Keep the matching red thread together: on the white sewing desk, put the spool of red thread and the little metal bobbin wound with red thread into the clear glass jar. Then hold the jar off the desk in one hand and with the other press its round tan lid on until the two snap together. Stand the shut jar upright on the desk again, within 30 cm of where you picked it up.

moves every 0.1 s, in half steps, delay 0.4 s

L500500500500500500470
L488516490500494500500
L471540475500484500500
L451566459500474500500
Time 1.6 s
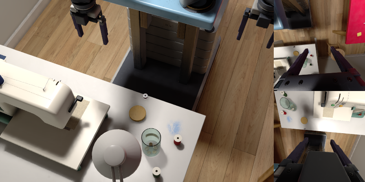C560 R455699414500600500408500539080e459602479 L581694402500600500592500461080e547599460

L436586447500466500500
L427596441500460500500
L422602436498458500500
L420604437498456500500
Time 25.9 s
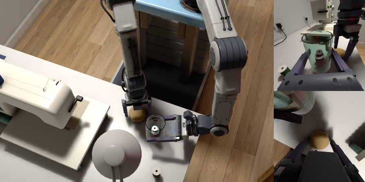C560 R487786388500600500401500488069e479658423 L497766361404526505506500600068e555681381

R500416500
R500388500
R500372502
R500364500502500500500
R504362497
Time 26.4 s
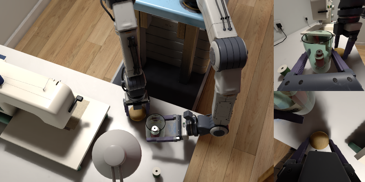C560 R487782387500600499401500488068e479653424 L497766361404526505506500600068e555681381

R506364491
R517372474
R531388451
R545422430
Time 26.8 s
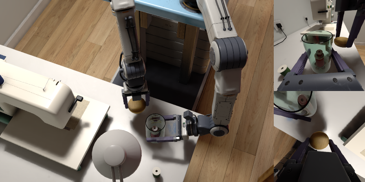C560 R487762387500600499401500488068e477638432 L497766361404526506506500600068e555681381

R556466413
R559502409
R558520413
R550524425
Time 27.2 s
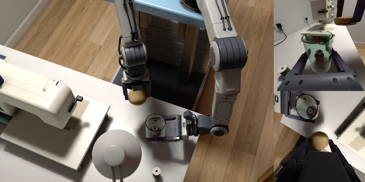C560 R490744384500600500401500488068e476631436 L497766361404526505506500600068e555681381

R543524438
R529518453
hold
R508504488
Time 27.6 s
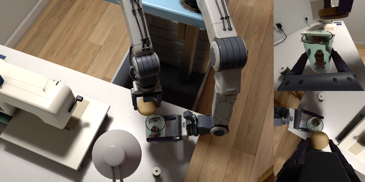C560 R499741368500600501401500488068e482644429 L497766361404526505506500600068e555680381

hold
hold
hold
R500506498
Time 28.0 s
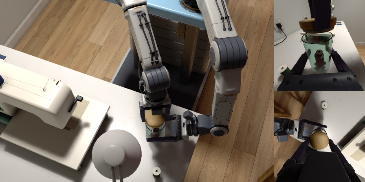C560 R504744362500600500401500488068e483652426 L497766361404526505506500600068e555680381

R500512498
R499520496
R500522498
R500524498
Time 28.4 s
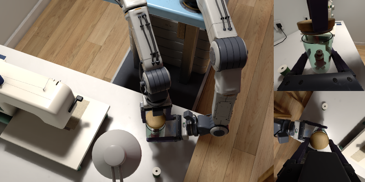C560 R504744361500600500401500488068e484653426 L497766361404526505506500600068e555681381

R500522500
R500520500
R500518500
R500520500
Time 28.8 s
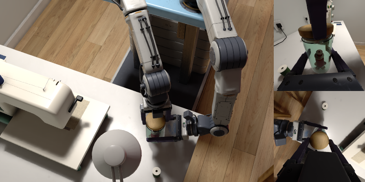C560 R504747361500600500401500488068e484655425 L497766361404526505506500600068e555681381

R500522502
R500522500 L500494500
R500516502
R500508502
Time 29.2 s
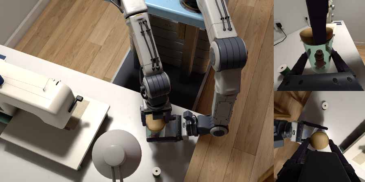C560 R504750361500600500401500488068e484656425 L497767361404526505506500600068e555681381

R498498502
R498496502
hold
hold
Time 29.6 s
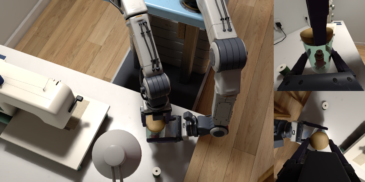C560 R504750361500600500401500488068e484657424 L497767361404526506506499600068e555681381

hold
R500504502500500500512
hold
hold
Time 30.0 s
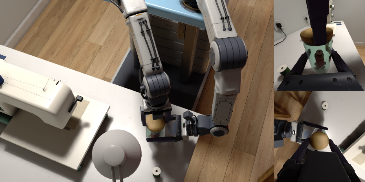C560 R504749361500600500401500488068e484656425 L497767361404526506506500600068e555681381

hold
R500494500
R500472500
R498446502
R486424511 L500510500
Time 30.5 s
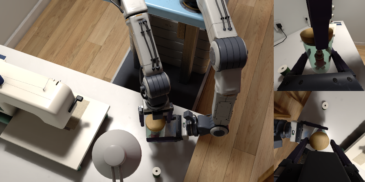C560 R504750361500600500401500488080e484656425 L497766361403526505506500600068e555681381

R468418525 L500520500
R446432544 L500528500
R430452557 L500530502
R425470562 L500530500
